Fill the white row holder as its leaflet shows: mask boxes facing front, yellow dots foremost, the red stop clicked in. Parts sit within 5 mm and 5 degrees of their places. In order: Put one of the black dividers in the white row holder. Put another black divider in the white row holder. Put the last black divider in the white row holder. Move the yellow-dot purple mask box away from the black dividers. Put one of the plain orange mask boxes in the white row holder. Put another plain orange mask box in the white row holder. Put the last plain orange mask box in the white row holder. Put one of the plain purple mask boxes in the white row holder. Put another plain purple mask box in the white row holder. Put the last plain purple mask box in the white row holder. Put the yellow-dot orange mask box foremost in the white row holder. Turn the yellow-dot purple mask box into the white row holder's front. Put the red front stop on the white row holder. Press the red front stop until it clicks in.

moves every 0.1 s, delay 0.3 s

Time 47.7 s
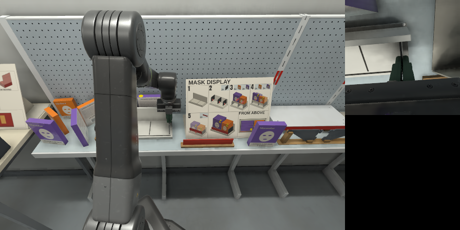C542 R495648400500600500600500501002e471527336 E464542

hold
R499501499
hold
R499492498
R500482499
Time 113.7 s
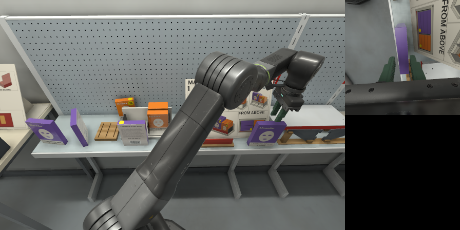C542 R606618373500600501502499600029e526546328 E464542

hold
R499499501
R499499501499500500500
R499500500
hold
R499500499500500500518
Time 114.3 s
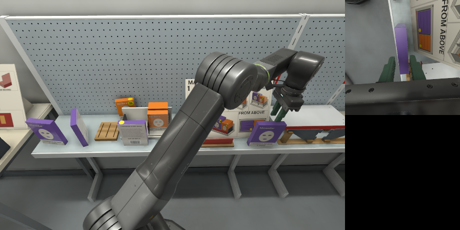C542 R607618374500600501502499600029e526546328 E464542

R498503500
R498508500
R498510500
R499511500
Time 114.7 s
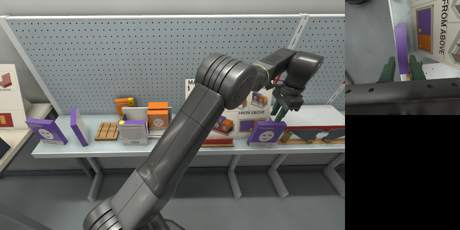C542 R607618374500600500502500600029e527546328 E464542

R499513500
R499516499
R499516499
R499515500
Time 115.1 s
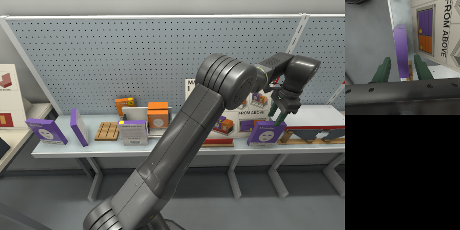C542 R606623374500600500502500600047e527547329 E464542

R499509500
hold
hold
hold
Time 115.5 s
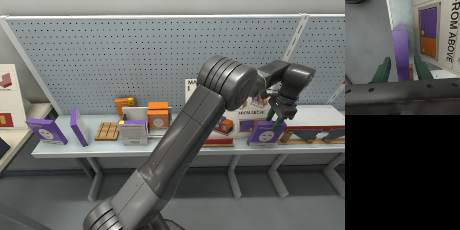C542 R606630374500600500502500600047e528548329 E464542

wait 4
R499499499500500500460
R499499499500500500460
R499499500500500499460
hold
hold
R499499499500500500470
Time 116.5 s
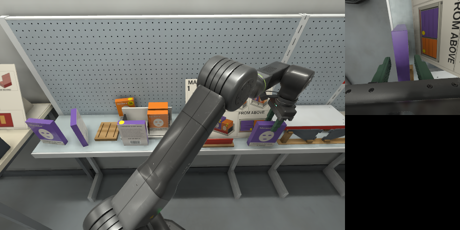C542 R606630374500600500502500600047e528549329 E464542

hold
hold
R499493500
R499482500
R499470500501500499500
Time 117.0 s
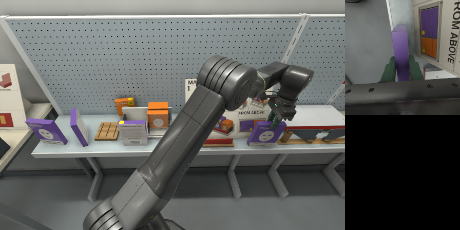C542 R606630374500600500502500600024e528548329 E464542

R498462499
R499457499501500499500
R500456500500500498500
R499457500500500498500
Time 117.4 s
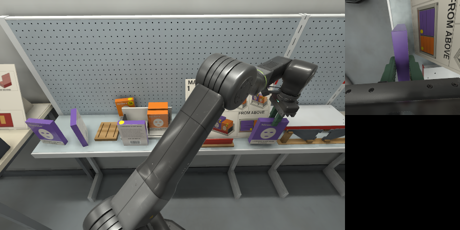C542 R606624374501600500502500600024e526546328 E464542

R499456500
R495458500501500498500
R487462502
R474471504
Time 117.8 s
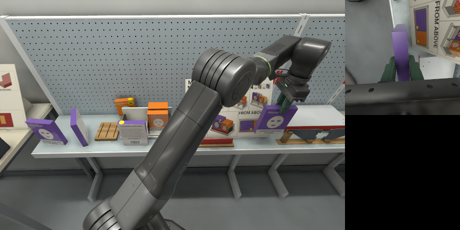C542 R606605374503600501502499600024e524543327 E464542

R463486507500500499500
R456496508
R453498508
R454499508500499500500
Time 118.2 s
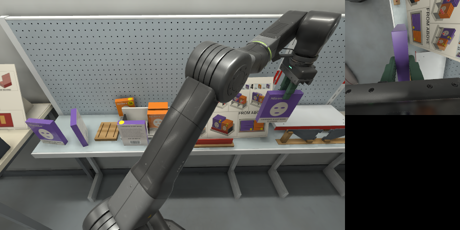C542 R601589375505600502502498600024e519538325 E464542

R454500508
R454499507500500500500
R454499507500500499500
R455499508
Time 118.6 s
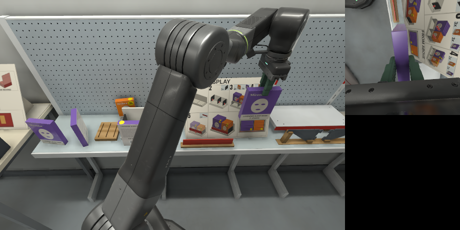C542 R582589379506600502501498600024e505528321 E464542

R455499508
R455499507
R454499507
R454498508501499500500
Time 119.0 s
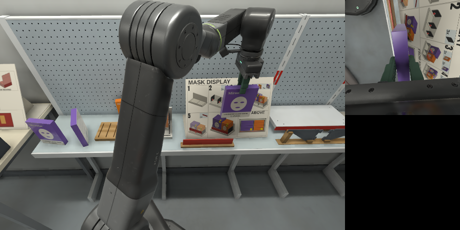C542 R563589382507600502501498600024e493521316 E464542

R454499508
R455499507500500500500
R455499507
R455499507
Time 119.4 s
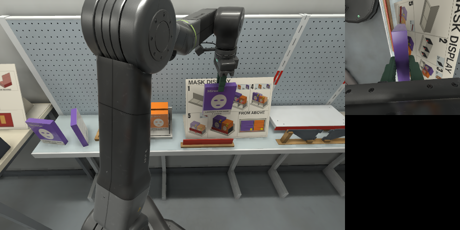C542 R543589386507600502501498600024e483517312 E464542

R454499507500499499500
R454499507
R455499507
R456499507
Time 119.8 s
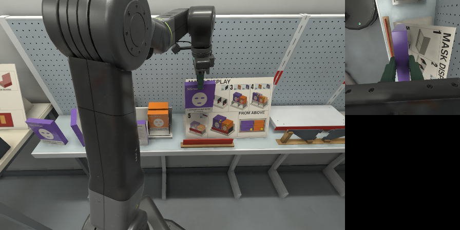C542 R524589390508600502501498600024e475514309 E464542

R455499508501500500500
R454499507
R455499507
R455499507
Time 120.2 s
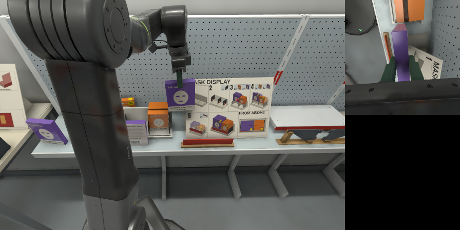C542 R504589393509600502500498600024e469513306 E464542

R455499507500499500500
R455499507
R455499507
R455499507
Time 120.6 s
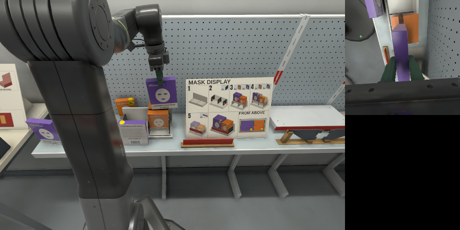C542 R485589397509600502500498600024e464513306 E464542

R455499507
R458503507500500499500
R462510507
R474520507
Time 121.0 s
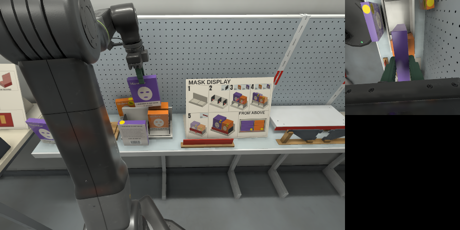C542 R465589401510600503499498600024e459514308 E464542

R491532506
R502534504
R504528502
R503517501
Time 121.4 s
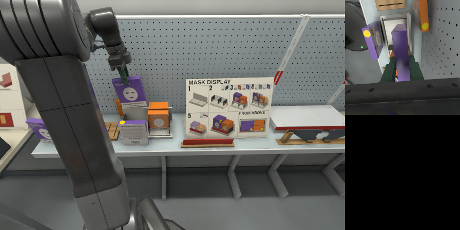C542 R450594404511599502499498600024e453516313 E464542

hold
hold
R500498498
hold
